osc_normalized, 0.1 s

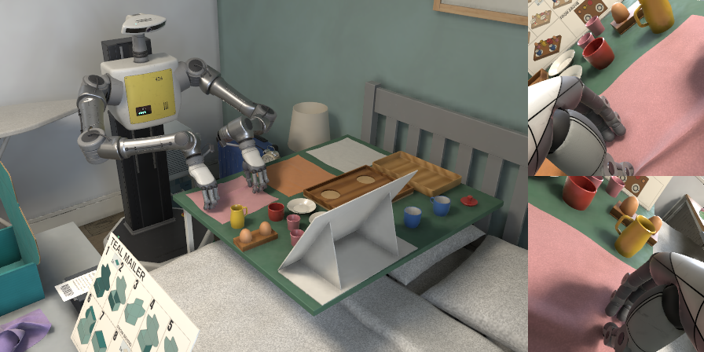R 732 -54 16, 0 0 -100, 100 -4 0, 10, tips 18 42 130, 24 66 133, 6 70 134, -11 70 131. L 722 139 16, 0 0 -100, -100 3 0, 32, tips 15 -26 134, 24 -74 135, 7 -76 135, -11 -76 131. Base. Camera 2192 -778 978, -74 49 -47, 55 83 -1

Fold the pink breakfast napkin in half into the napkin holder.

[0.000, 0.000, 0.000, 0.000, 0.000, 0.000, 0.55, 0.002, 0.016, 0.006, 0.001, -0.021, 0.004, 0.000, -0.021, 0.005, 0.000, -0.024, 0.000, -0.001, 0.002, 0.010, 0.000, 0.000, 0.000, 0.50, 0.006, -0.023, -0.001, 0.000, 0.029, 0.000, 0.000, 0.024, 0.000, 0.000, 0.025, 0.000, 0.000, 0.000, 0.000]
